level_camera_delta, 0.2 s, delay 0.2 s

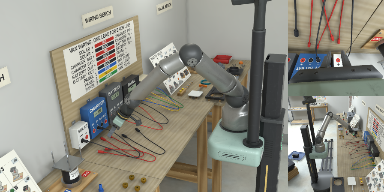R -231 835 1521, -56 82 13, -23 0 -97, 31. Base. Camera 951, -3 39 92, 100 8 0

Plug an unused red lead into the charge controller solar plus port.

R542501510500491500500 B500500500
